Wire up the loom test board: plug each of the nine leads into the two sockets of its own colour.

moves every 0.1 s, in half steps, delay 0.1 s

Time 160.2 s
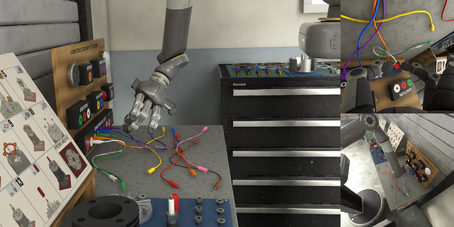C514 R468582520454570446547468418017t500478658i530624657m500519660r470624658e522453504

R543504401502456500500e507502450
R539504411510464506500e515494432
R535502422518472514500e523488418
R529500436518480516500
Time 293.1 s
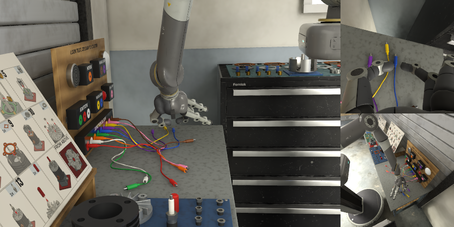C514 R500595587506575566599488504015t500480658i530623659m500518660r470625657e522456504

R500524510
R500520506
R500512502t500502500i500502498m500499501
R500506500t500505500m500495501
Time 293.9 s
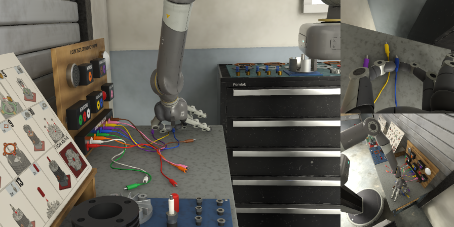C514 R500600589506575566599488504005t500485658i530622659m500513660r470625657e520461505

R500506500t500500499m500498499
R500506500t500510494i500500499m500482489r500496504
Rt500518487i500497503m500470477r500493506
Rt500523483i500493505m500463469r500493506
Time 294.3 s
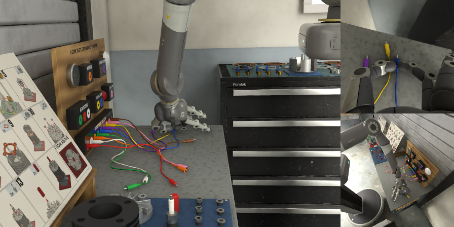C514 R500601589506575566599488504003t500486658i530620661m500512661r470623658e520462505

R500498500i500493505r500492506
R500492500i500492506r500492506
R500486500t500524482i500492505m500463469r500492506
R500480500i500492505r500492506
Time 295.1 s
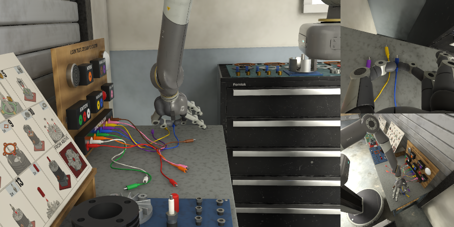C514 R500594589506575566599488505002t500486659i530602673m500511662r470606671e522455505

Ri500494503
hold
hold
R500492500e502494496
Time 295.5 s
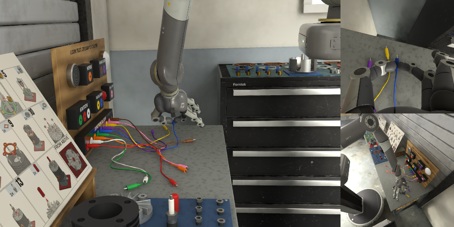C514 R500593589506575566599488504002t500486659i530596676m500511662r470599675e522454505

R496484498500500498500e504488498
R486474488502492490500e506478508
R474470476502480480500e508472512
R458466463504468474500
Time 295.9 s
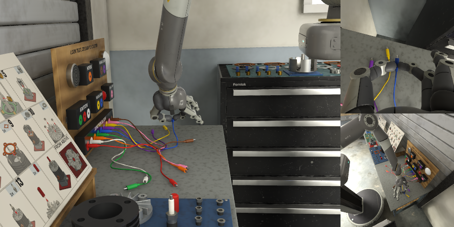C514 R498589587507574567598483509002t500486659i530595676m500511662r470599675e524449506

R451466455506458474500
R445464449504448484500
R447466449502444494500
R463474462500456500500
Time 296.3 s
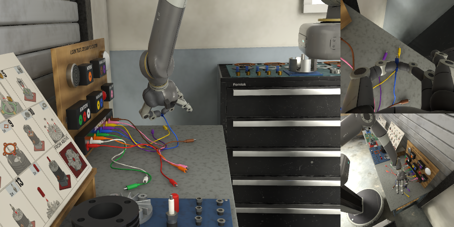C514 R486581578494572570585468541002t500486659i530595676m500511662r470599675e527444497

R478486476500472500500
R482490484500478500500
R482490486500478502500e513516436
R482488484500478502500e515516434
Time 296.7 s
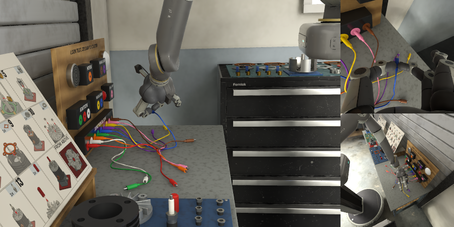C514 R480577572478572566574468559002t500486659i530595676m500511662r470599675e530444485

R484486482500480500500e510500472
R482486482500476498500e506470522
R476486482500470500500e503450562
R474484478500470500500e503448574
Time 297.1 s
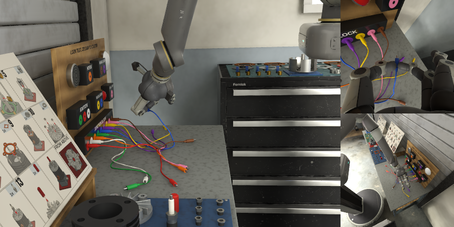C514 R476575568467572561562467572002t500486659i530595676m500511662r470599675e531439487

R470482474500468500500e505454570
R460476465500458500500e511452578
R449470457498446500500e517448592
R443466457494446502500e519454594
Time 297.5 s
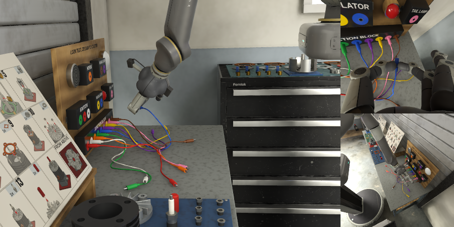C514 R468570561451572550538467586002t500486659i530595676m500511662r470599675e534429503

R441468459492452502500e519464590
R444478469494466502500
R450486483494478502500
R460494493496488502500
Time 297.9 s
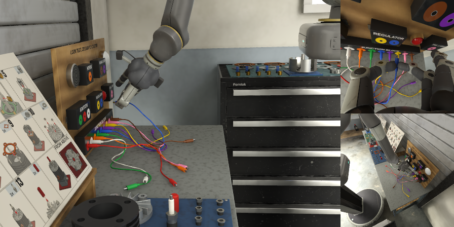C514 R455565552438573530511470595002t500486659i530595676m500511662r470599675e536425517

R474498500
R488502500498498500500
hold
hold
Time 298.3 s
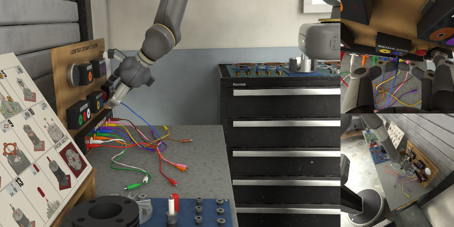C514 R450564552436573526507472596002t500486659i530595676m500511662r470599675e536425519

R498500504
R494502504
R492502504
R492500502
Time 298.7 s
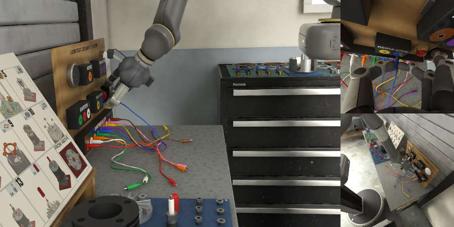C514 R449564553436573526507472596002t500486659i530595676m500511662r470599675e535426520

R494500500
R494500500
R492500502
R492498502
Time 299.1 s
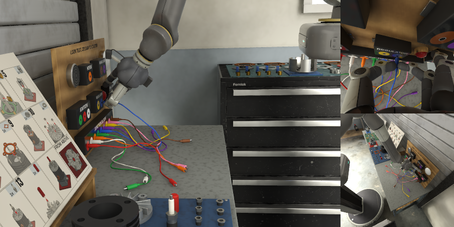C514 R448565553437573526507472596002t500486659i530595676m500511662r470599675e535427519

R492498502
R490498502
hold
hold
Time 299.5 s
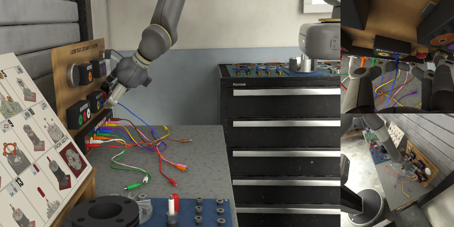C514 R448565553437573526507472596002t500486659i530595676m500511662r470599675e535427519

hold
R490498502
hold
R488496502
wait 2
R492496500
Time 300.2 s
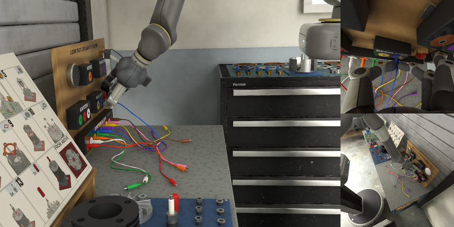C514 R448564553437573526507472596002t500486659i530595676m500511662r470599675e535427519

R494496500t500519487i500499500m500470478
Rt500507496i500499500m500488494
Rt500499500i500501500m500501500
Rt500498500i500501500m500502500
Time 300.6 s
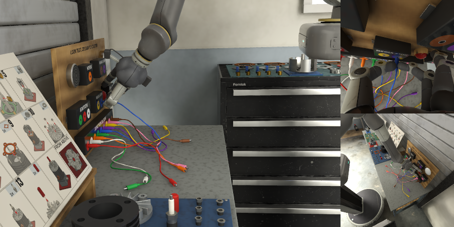C514 R447564553437573526507472596002t500485659i530595676m500511662r470599675e535426519

Rt500496500m500504500
Rt500495500m500505500
R502500498t500495499i500514492m500507499r500512492
Rt500497499i500517490m500504499r500519488
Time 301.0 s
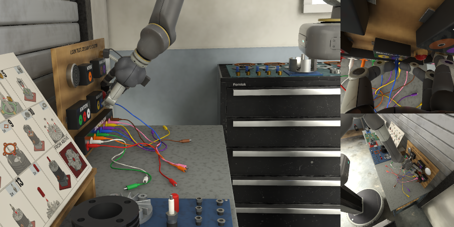C514 R447564553436573526507472596011t500481659i530597675m500516661r470601674e535427519

Ri500519489r500519487
Ri500516489r500514490
Ri500512490m500500499
R502508502506504508500i500506494r500508493
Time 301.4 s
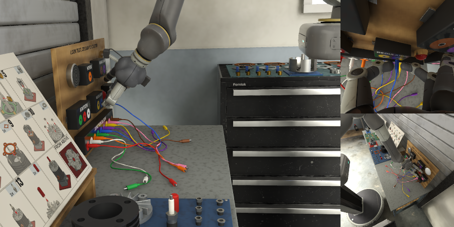C514 R447564553436573526507472596015t500480658i530619662m500518661r470619662e535427519

R500516502512508514500t500505500i500506495m500495499r500506495
R498518500512506516500m500495500
R496514502510506514500t500505500m500495500
R498508504506504508500t500504500m500499500
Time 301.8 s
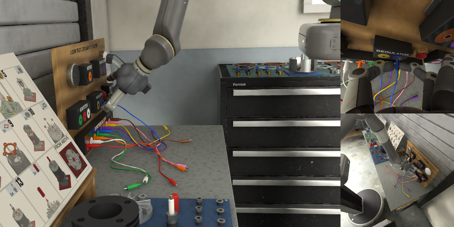C514 R447567553431563534515466593007t500484658i530623659m500514660r470624657e531433513

Rt500502498m500494497
Rt500510493i500498502m500481488r500497503
Rt500518487i500494505m500469477r500493506
Rt500520485i500491508m500467474r500492506
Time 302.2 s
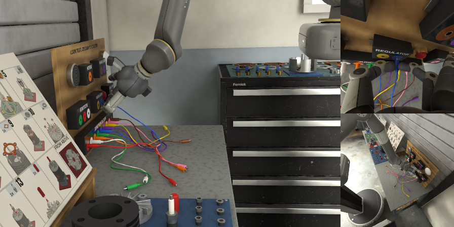C514 R446567553430562535516465592004t500485657i530622660m500512659r470622659e530434512

Rt500521485i500491507m500466474r500492506
Rt500520486i500492506m500468476r500492506
R498498500t500517489i500489507m500472481r500492505
R496498498t500512493i500495503m500480488r500495503
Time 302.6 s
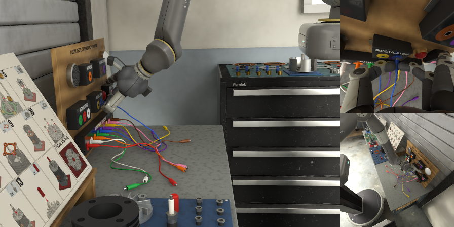C514 R447567553430562535516465592003t500485657i530608670m500512660r470612667e531433512

Rt500504498i500503498m500492497r500501499
Rt500499500i500510493m500501500r500506496
Rt500498500i500510493m500502500
Rt500496500i500507495m500503500
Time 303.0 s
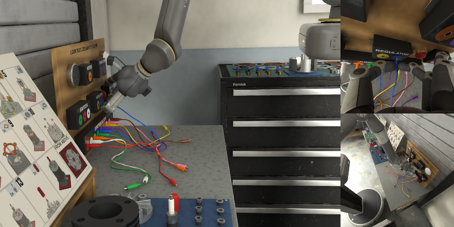C514 R446567553430562535516465592006t500484657i530607671m500513660r470614665e531433512

Rt500495500m500504500
R500500500
Rt500498500
Ri500508494r500504497
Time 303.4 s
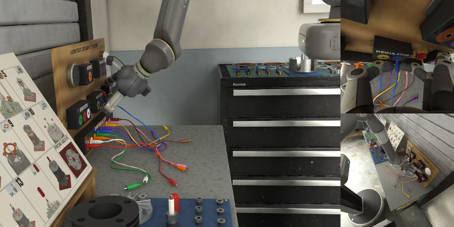C514 R446567553430562535516465592013t500480657i530609669m500517660r470615665e531433512

R502502502500500506500i500506496m500501500r500507495
R504504502502500512500t500505500i500515488m500496500r500509493
R504506500502500512500m500495500
R500504498500500510500r500503497
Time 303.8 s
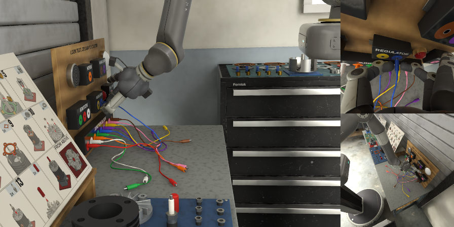C514 R446568553426557536518466592009t500483657i530621660m500515660r470623658e529436513

R498502500t500504501m500500499
Rt500506496i500499500m500487492r500499501
Rt500514490i500495504m500474482r500497503
Rt500520485i500492506m500465473r500494505
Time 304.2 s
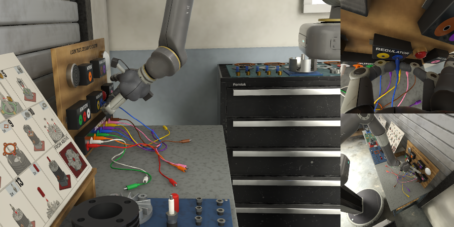C514 R446568553425556536519466592005t500485657i530622659m500513659r470622660e529436514

Ri500492506m500467475r500491507
Rt500521486i500492506m500466475r500492506
Ri500492505r500492506
Ri500492505r500492505
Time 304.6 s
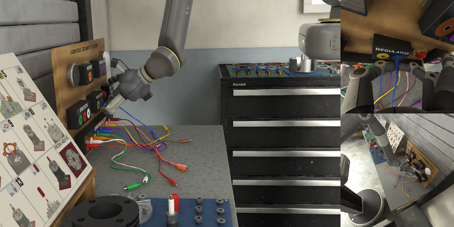C514 R446568554425556536519466592004t500486657i530613666m500512659r470612667e529437514

Ri500492505
R500498498i500492505r500497502
Ri500492505r500495503
Ri500492504r500495503
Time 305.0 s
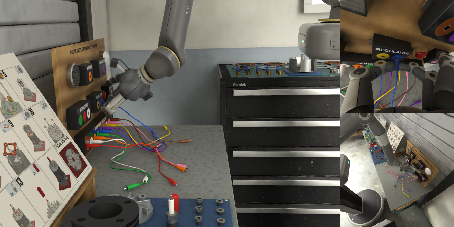C514 R446568553425556536519466592004t500486657i530603672m500512659r470607671e529436514

Ri500492504r500497502
Ri500493503r500498501
R500496500500500490500
R500490500498502472500e518466498
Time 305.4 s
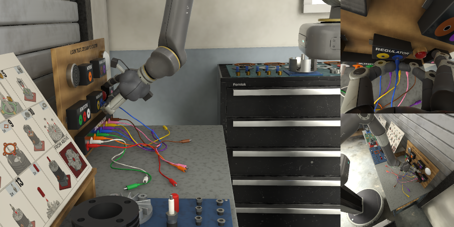C514 R446568554427558536518466592003t500486657i530595676m500512659r470602674e529435513

R500486500499504460500e522460492
R496488498496502470500r500498501
R490492498
R486496500
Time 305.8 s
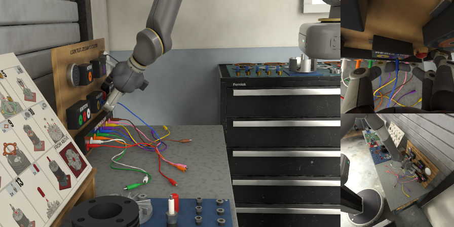C514 R446567553441573535512465593003t500486657i530594676m500512659r470601674e532430511

R482496500
R480494500
R476494502
R478494500
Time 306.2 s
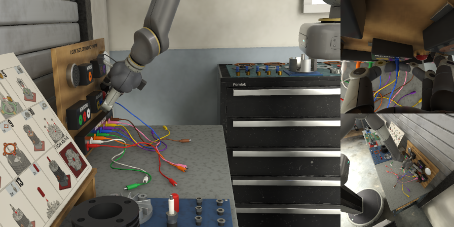C514 R445567554441573535512465593003t500486656i530594676m500512659r470600674e532431511

R474492500502498502500
R472492500
R474492500
R482492498
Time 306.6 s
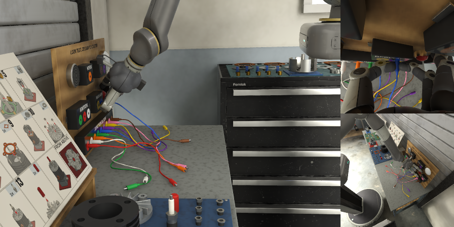C514 R445567554441573535512464593003t500486656i530594676m500512659r470600674e531432511

R494492496
R500494496
R502494496
R502494496
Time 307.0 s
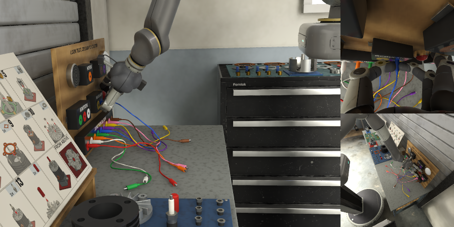C514 R445567554440572536512464593003t500486657i530594676m500512659r470600674e532431512

R502496498
hold
hold
R502498500
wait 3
R500500500
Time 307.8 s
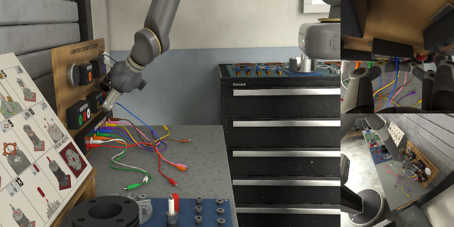C514 R445567554440572536512464593003t500486657i530594676m500512659r470600674e532431512

hold
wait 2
R502498500t500517489m500472480r500499500
R502496498t500507496m500488494
R502496496t500499500m500499500r500501500
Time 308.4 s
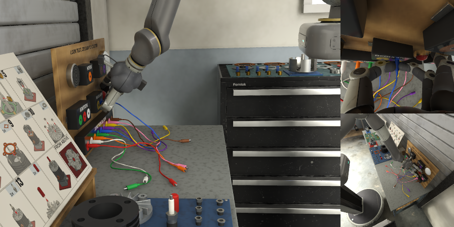C514 R445567554440572536512464593004t500485657i530594676m500512660r470599675e532431511

Rt500498500m500501500r500501500
R500498498t500497499m500502499
Rt500496499m500503499
Ri500502499m500503499r500501499
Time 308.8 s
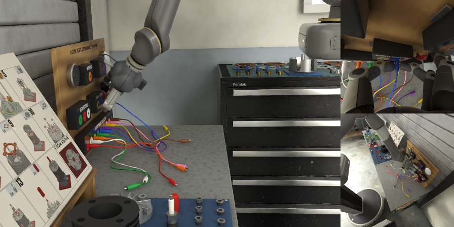C514 R445566553440572536512464593010t500482657i530594676m500515660r470600675e532431511

Rt500498500
Ri500510495r500508495
Rt500500501i500519490r500515491
Ri500518490r500516490
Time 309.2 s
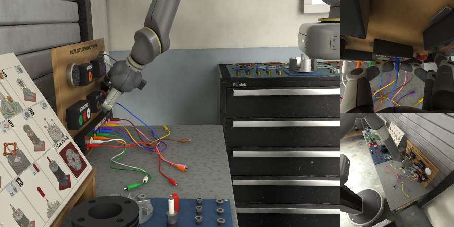C514 R445566553440572536512464593014t500480657i530604672m500518659r470607670e532431511

R502500500t500500501i500515490m500500501r500513491
Ri500512491r500507494
R506494498i500510492r500506495
R512486496r500505496
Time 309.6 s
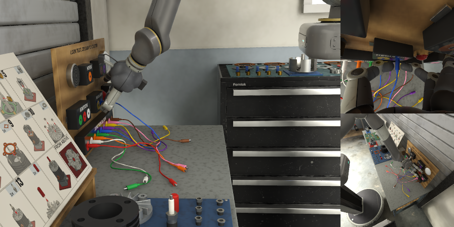C514 R446566553440572536512464593014t500480658i530622660m500518660r470618663e533430511

R520476492
R528470492t500499500m500501500r500505496
R536478506498508500500
R544492523496516500500
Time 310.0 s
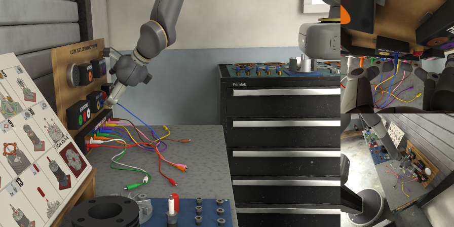C514 R452561552441572537514465592015t500480658i530624657m500518660r470623658e537424510

R551510539496528502500
R561524553496542502500
R561532555498550500500
R555532551500552500500
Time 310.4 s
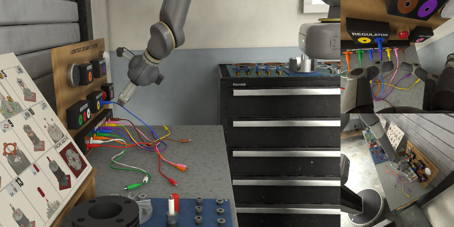C514 R465565563453573549540468586016t500479658i530624657m500519660r470625657e535426505

R547532545502548500500e479556414
R538528534502538500500e483560414
R526522526502532500500e487552440
R524520524502532500500e486532486
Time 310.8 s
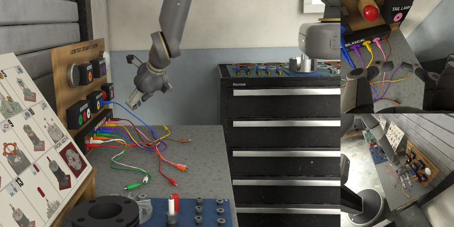C514 R474571571469572562565468569016t500479658i530624657m500519660r470625657e532437490

R530528530502536500500e479520542
R543542545502546500500e473516590
R551550553498554504500e473528594
R551550551494552514500
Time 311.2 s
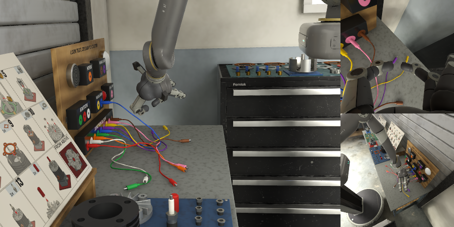C514 R483579580491572569585469544016t500479658i530624657m500519660r470625657e527442504

R549548543492544522500
R540538535492530526500
R532530528494520522500
R522518518496510512500
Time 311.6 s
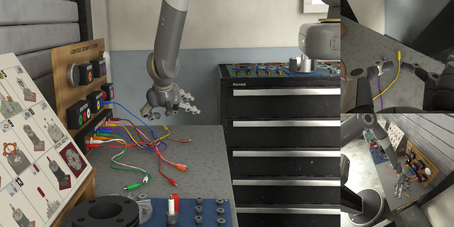C514 R492588588495575566597487521016t500479658i530624657m500519660r470625657e524450505

R512510510
R506504504500502500500
hold
hold
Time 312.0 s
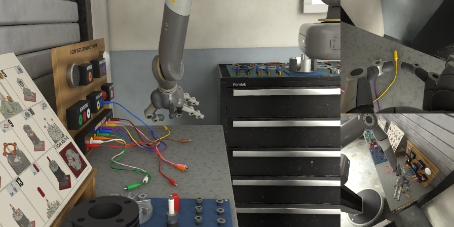C514 R494590590496575566597489519016t500479658i530624657m500519660r470625657e523451504

R498506508
R498514518
R498518528
R496520532500502500500
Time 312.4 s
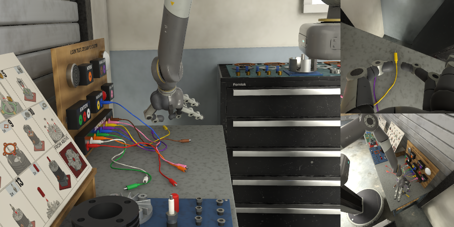C514 R494592593496575566597488519016t500479658i530624657m500519660r470625657e522454507

R496522528
R498522522500502500500
R498522514
R498522508
